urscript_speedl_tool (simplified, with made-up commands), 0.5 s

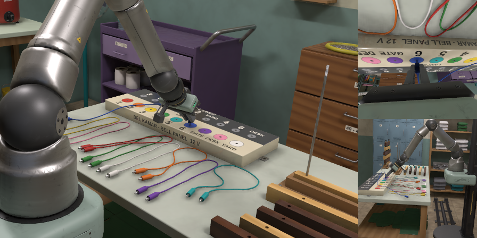R 62 503 1274, 37 72 58, -85 0 53, 11. Camera 573, 2 37 93, 100 -6 0

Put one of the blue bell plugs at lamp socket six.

speedl(in_tool([-0.004, 0.000, -0.002, 0.00, 0.00, 0.00]), a=5)
rq_move(255)
